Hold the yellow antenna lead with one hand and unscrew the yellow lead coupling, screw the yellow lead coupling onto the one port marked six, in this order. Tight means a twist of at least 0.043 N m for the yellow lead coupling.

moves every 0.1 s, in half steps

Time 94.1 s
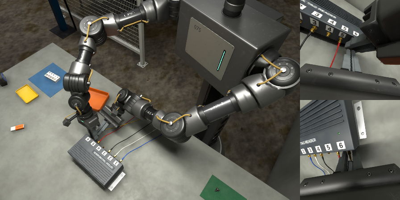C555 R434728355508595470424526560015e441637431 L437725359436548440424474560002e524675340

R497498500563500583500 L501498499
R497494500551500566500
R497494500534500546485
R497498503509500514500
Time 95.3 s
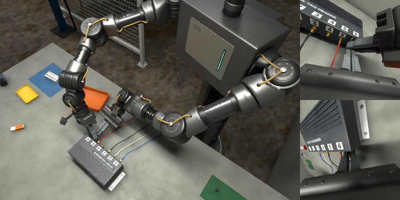C555 R434727355530583452433554552008e439645441 L437725359436548440424474560002e524675339

R500502500517502520500
R500504500540500549500 L500500500
R500502500555500570500
R499500501563500583500e556432355
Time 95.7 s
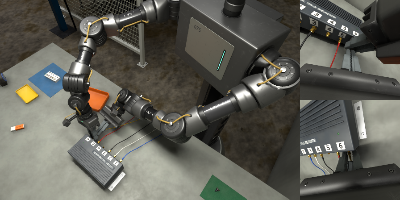C555 R434728355509595470424526560015e441637431 L437725359436548440424474560002e524675340

R496498502563500583500
R496494502551500566500
R497494500535500545485
R497498503511500512500
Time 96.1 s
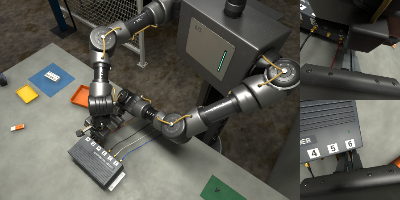C555 R434727355468595501424474560015e455631405 L437725359436548440425474560002e524674340

R500502503486500482500
R504504501463500451500
R507504498447500430500 L500500500
R508504497438500419500
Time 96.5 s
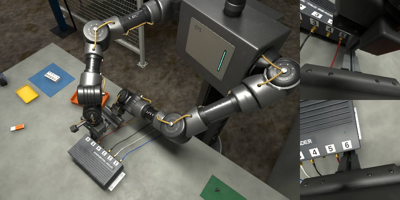C555 R434727355491598483422503562008e445633422 L437725359436548440425474560002e524674340

R505500497437500420500
R504500498449500437500
R503500500468500458510 L501498499
R501500501492500491507
